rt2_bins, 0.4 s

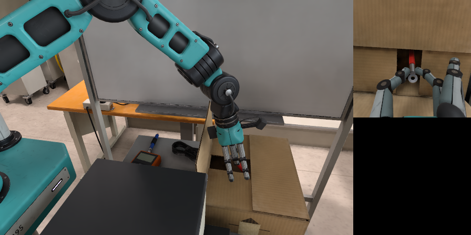R 542 321 818, 26 3 -97, 12 -99 0, 8, tips 0 -12 121, 19 75 118, 0 11 122, -19 75 118. Camera 509 -192 1270, -21 82 -53, 97 23 -4

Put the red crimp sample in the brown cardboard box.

0 135 129 117 128 128 128 255 128 127 128 128 128 128 128 129 128 128 128 128
